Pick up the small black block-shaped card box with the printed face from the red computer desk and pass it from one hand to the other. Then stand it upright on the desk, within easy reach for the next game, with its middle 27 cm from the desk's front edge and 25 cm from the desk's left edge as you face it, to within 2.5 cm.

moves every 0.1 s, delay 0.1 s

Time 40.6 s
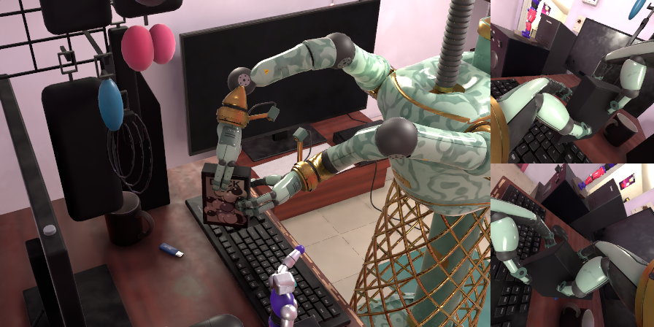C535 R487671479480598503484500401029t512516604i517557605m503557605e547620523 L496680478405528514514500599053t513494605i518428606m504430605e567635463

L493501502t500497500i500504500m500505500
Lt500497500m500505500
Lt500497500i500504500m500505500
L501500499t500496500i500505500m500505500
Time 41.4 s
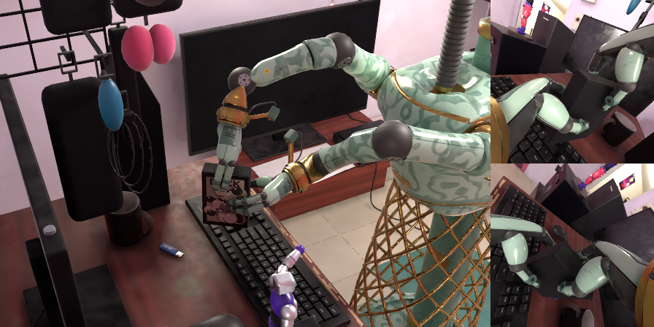C535 R487671479480598503485500401029t512516604i517557605m503557605e547620523 L493681479405528514515500599036t513486605i518438606m504438606e565638464

Lt500495500i500501500
Lt500499499i500503499
Lt500491498i500509498m500504499
Lt501483496i500515496m500507498
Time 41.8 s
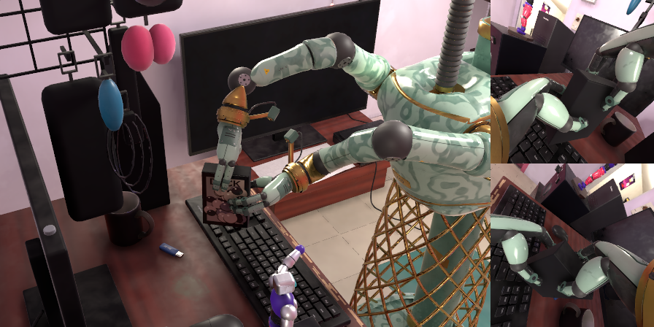C535 R487671479480598503485500401029t512515604i517557605m503557605e547620523 L493681479405528514515500599032t513484605i518439606m504438605e565638464

Rt501518496i500490497m501493497 Lt502477494i499518495m500508498
Rt500506499i500497499m500498499
Rt500499500i500501500m500501500 Lt502477493i499518495m500507498
Rt500498500i500502500m500502500
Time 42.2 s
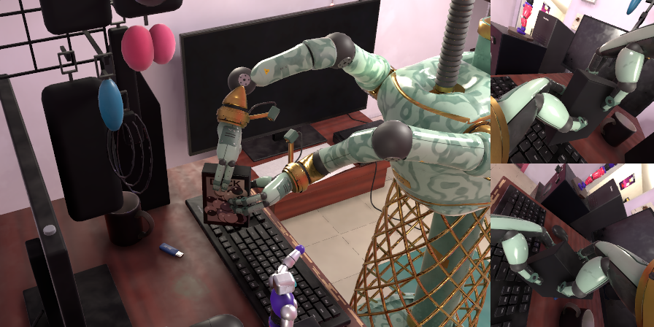C535 R487671479480598503485500401030t512514604i517557605m503558605e547620523 L493681479405528514515500599029t513482604i517441606m504440605e565638464

Rt500497500i500503500m500503500
Rt500497500i500504500m500504500 L502499500
Rt501490499i500513500m500512500
Rt501492500i500512500m500512500
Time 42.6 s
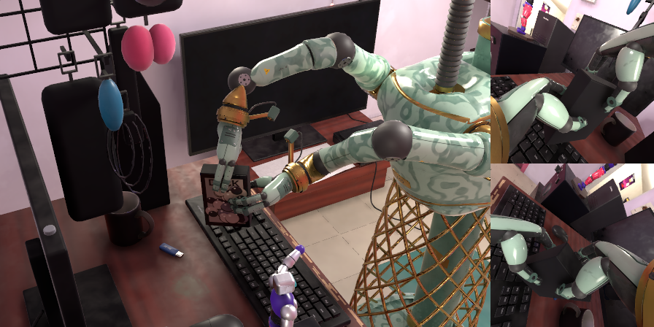C535 R487671479480598503485500401039t512511604i517562605m503562605e547620523 L493681479405528514515500599029t512482604i518441606m503440605e565638464

Rt501496500i500509500
hold
R503499500
R505488500e497500503
